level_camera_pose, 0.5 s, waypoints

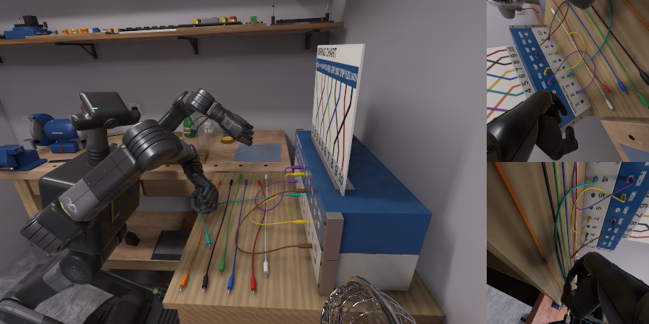R -155 474 667, -23 58 -78, 97 4 -26, 0, tips 17 39 108, 19 50 107, 7 45 63, -10 43 56, -22 41 51. L 7 318 926, 61 56 56, -48 -30 82, 12, tips 17 -28 106, 17 -66 108, 7 -44 74, -10 -40 66, -21 -39 60. Base. Camera 513, -2 41 91, 100 4 0
R461618417477558422597504474000t500500500i500500500m500500500r500500500l500500500 L502580481561556556452470582012t500500500i500500500m500500500r500500500l500500500 B500500500

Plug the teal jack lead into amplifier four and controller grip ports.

R462623418477559422597504475000t504523484i505482484 L502579481561556556452470582012t500501500
